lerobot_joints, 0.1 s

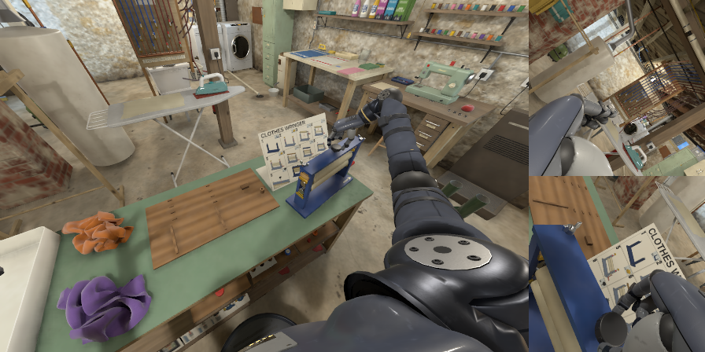R joints 43 54 3 58 74 -100 -67, 525 -557 282, 1 1 -100, 67 75 1, 20, tips 16 23 124, 16 71 125, 6 45 63, -10 43 56, -22 42 50. L joints -22 14 42 138 81 -37 56, 413 341 421, 67 -72 17, -73 -68 -3, 96, tips 15 12 123, 21 -106 124, 4 -106 125, -13 -107 122, -28 -104 102. Torso joints 779. Base. Head -26 46. Camera 122 -35 712, 63 -30 -72, -43 -90 0
{"right_j1.pos": 42.9, "right_j2.pos": 54.2, "right_j3.pos": 2.9, "right_j4.pos": 58.2, "right_j5.pos": 74.2, "right_j6.pos": -100.2, "right_j7.pos": -66.7, "right_grip.pos": 21, "right_thumb_x.pos": 15.5, "right_thumb_y.pos": 22.8, "right_thumb_z.pos": 124.1, "right_index_x.pos": 15.7, "right_index_y.pos": 71.1, "right_index_z.pos": 125.2, "right_middle_x.pos": 6.3, "right_middle_y.pos": 44.7, "right_middle_z.pos": 63.1, "right_ring_x.pos": -9.9, "right_ring_y.pos": 43.2, "right_ring_z.pos": 55.7, "right_little_x.pos": -21.8, "right_little_y.pos": 42.2, "right_little_z.pos": 50.4, "left_j1.pos": -21.9, "left_j2.pos": 13.9, "left_j3.pos": 42.2, "left_j4.pos": 138.5, "left_j5.pos": 80.9, "left_j6.pos": -37.2, "left_j7.pos": 55.8, "left_grip.pos": 100, "left_thumb_x.pos": 15.0, "left_thumb_y.pos": 12.0, "left_thumb_z.pos": 123.1, "left_index_x.pos": 21.1, "left_index_y.pos": -105.6, "left_index_z.pos": 124.2, "left_middle_x.pos": 4.0, "left_middle_y.pos": -106.2, "left_middle_z.pos": 125.3, "left_ring_x.pos": -12.5, "left_ring_y.pos": -106.9, "left_ring_z.pos": 121.5, "left_little_x.pos": -28.1, "left_little_y.pos": -104.4, "left_little_z.pos": 102.2, "t1.pos": 779.3, "forward.pos": 0.0, "left.pos": 0.0, "turn_left.pos": 0.0, "pan.pos": -25.8, "tilt.pos": 45.7}

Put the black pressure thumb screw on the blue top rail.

{"right_j1.pos": 39.5, "right_j2.pos": 54.4, "right_j3.pos": 5.3, "right_j4.pos": 62.1, "right_j5.pos": 73.6, "right_j6.pos": -97.5, "right_j7.pos": -60.7, "right_grip.pos": 5, "right_thumb_x.pos": 16.5, "right_thumb_y.pos": 37.7, "right_thumb_z.pos": 120.6, "right_index_x.pos": 16.9, "right_index_y.pos": 56.2, "right_index_z.pos": 121.6, "right_middle_x.pos": 6.3, "right_middle_y.pos": 44.7, "right_middle_z.pos": 63.1, "right_ring_x.pos": -10.0, "right_ring_y.pos": 43.5, "right_ring_z.pos": 55.5, "right_little_x.pos": -21.4, "right_little_y.pos": 42.2, "right_little_z.pos": 50.4, "left_j1.pos": -21.8, "left_j2.pos": 13.9, "left_j3.pos": 42.2, "left_j4.pos": 138.5, "left_j5.pos": 80.7, "left_j6.pos": -37.2, "left_j7.pos": 56.0, "left_grip.pos": 100, "left_thumb_x.pos": 15.0, "left_thumb_y.pos": 12.0, "left_thumb_z.pos": 123.1, "left_index_x.pos": 21.1, "left_index_y.pos": -105.6, "left_index_z.pos": 124.2, "left_middle_x.pos": 4.0, "left_middle_y.pos": -106.2, "left_middle_z.pos": 125.3, "left_ring_x.pos": -12.6, "left_ring_y.pos": -106.9, "left_ring_z.pos": 121.5, "left_little_x.pos": -28.1, "left_little_y.pos": -104.4, "left_little_z.pos": 102.2, "t1.pos": 779.0, "forward.pos": 0.0, "left.pos": 0.0, "turn_left.pos": 0.0, "pan.pos": -25.7, "tilt.pos": 45.7}
